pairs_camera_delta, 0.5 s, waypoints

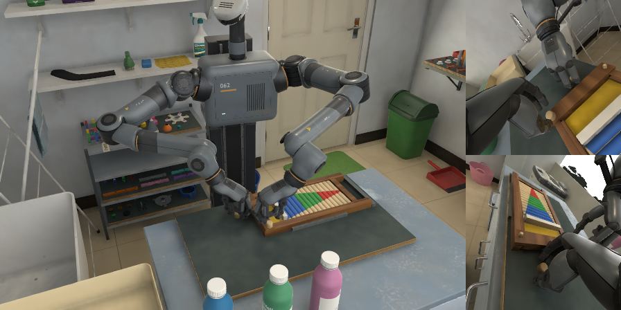R 12 186 1303, 2 86 51, 96 13 -25, 29, tips 17 24 124, 26 70 125, 6 70 124, -13 41 66. L 113 183 1195, 2 86 51, 98 -12 18, 28, tips 16 -25 124, 26 -69 125, 6 -69 125, -13 -40 67. Base. Camera 1748, -2 -86 -52

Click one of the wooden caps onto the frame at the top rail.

R: position x=+0 y=+1 z=+0 grip=-1 thumb thumb_x=+0 thumb_y=+0 thumb_z=+0 index index_x=+0 index_y=+0 index_z=+0 middle middle_x=+0 middle_y=+0 middle_z=+0 ring ring_x=+0 ring_y=+0 ring_z=+0 | L: position x=+1 y=+18 z=+12 grip=-1 thumb thumb_x=+0 thumb_y=+0 thumb_z=+0 index index_x=+0 index_y=+0 index_z=+0 middle middle_x=+0 middle_y=+0 middle_z=+0 ring ring_x=+0 ring_y=+0 ring_z=+0 | base forward=+0 left=+0 turn_left=+0.0
